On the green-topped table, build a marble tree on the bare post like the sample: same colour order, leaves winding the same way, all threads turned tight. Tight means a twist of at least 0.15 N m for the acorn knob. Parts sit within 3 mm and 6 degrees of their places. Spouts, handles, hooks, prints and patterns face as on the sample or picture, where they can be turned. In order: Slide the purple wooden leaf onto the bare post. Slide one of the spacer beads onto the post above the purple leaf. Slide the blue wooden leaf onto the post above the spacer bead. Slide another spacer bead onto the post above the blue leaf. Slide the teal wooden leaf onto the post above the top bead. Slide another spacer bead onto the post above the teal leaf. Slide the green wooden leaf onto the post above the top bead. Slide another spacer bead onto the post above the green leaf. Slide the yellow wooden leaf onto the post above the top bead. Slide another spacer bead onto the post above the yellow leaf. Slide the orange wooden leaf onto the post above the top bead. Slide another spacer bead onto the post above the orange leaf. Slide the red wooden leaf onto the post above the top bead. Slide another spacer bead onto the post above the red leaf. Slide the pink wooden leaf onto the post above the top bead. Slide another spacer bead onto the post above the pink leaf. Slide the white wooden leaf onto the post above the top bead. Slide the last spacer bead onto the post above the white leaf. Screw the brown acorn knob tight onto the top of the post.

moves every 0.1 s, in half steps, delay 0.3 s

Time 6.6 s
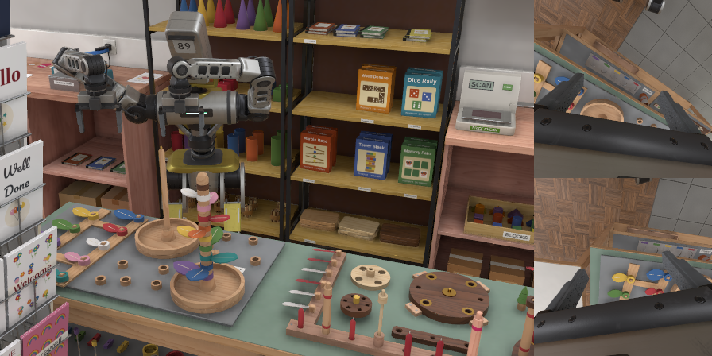C525 R368679717500600500600500502110e330636777 L435679709500600500600500502110e497636742

hold
R500496500 L500496500
R500482500e500484500 L500482500e500484500
R500466500e500466500 L500466500e500466500
R500454500e500456500 L500454500e499456502
R500450500e503454500 L500450500e497456500
R500452500e503454500 L500452500e497456500
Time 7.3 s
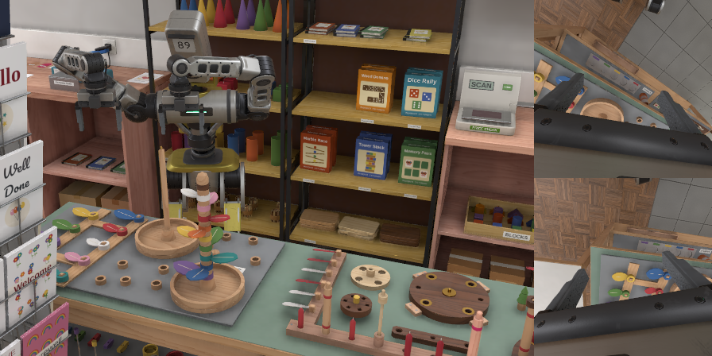C525 R368676717500600500600500502110e330635777 L435676709500600500600500502110e497635742

R502456501e500456500 L500456500e500458500
R500460500e500458500 L500460500e500458500
R500460500e500460500 L500460500e500458500
R500460500e500460500 L500460500e500460500
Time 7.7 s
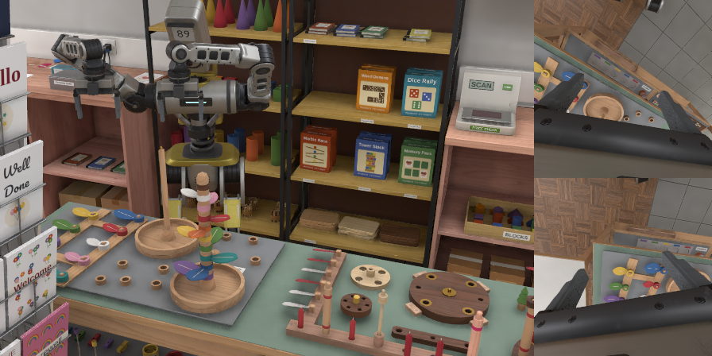C525 R368666717500600500600500502110e330625777 L435665709500600500600500502110e497626742

R500466500e498462499 L500466500e501462498
R500482500e496472499 L500482500e504470498
hold
hold
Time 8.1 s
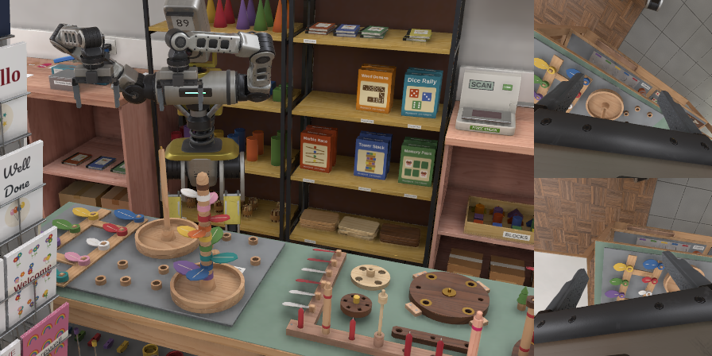C525 R368657717500600500600500502110e330616777 L435656709500600500600500502110e497617742

hold
hold
L501498498500498500460
L507500490501488506460
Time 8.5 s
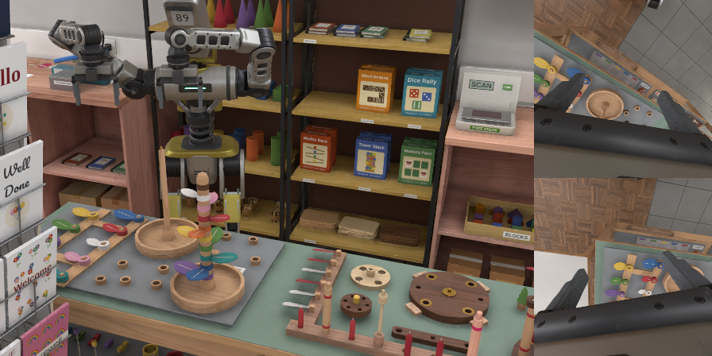C525 R368656717500600500600500502110e329613777 L435656709500600500600500502110e498613742

L516500482501474513460
L527500473501458518500
L536502467502448524500
L544504460506438529500
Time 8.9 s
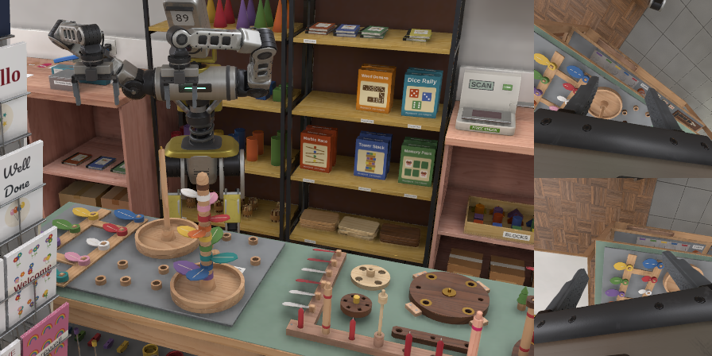C525 R368656717500600500600500502110e330613777 L436655708497600500600503508055e498613742

L548504458509434529500
L551504458510432530500e568514515
L555506459513432529500e569514521
L558506461515430531500e569518524
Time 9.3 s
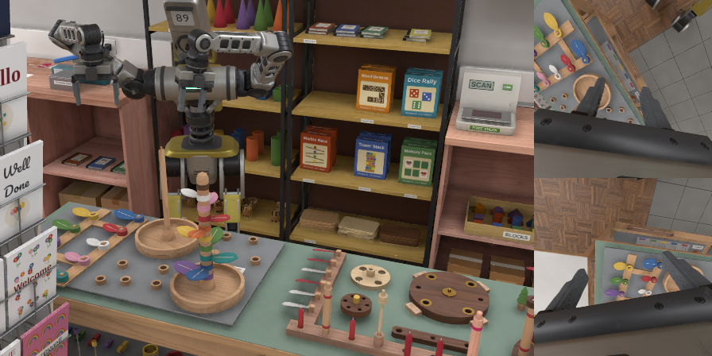C525 R368655717500600500600500502110e329613777 L444656700479598498586519548052e511616742

L562510463516430529500e567522524
L565510466517432530500e566524529
L566512467519432531500e563524532
L570512469519432531500
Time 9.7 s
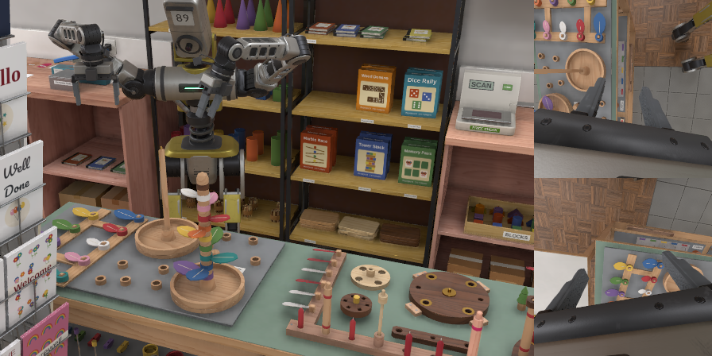C525 R368655717500600500600500502110e329613777 L454657692462592493551527581052e526619746

L570512472520434530500
L569512477520440530500
L563512482518448526500
L548510488515460521500
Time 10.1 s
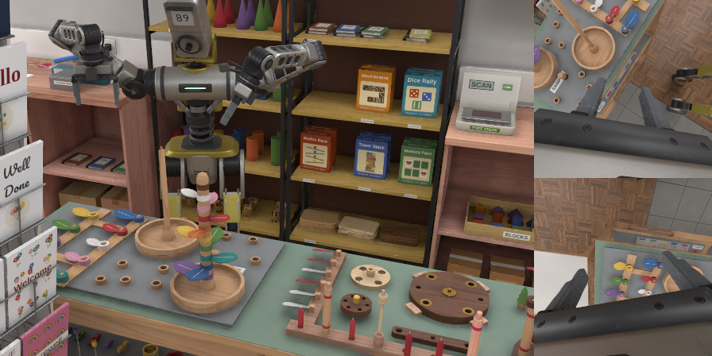C525 R368655717500600500600500502110e329613777 L469660685448583482498520598052e540625753

L532506494509472514500
L517504497505486506500
hold
hold
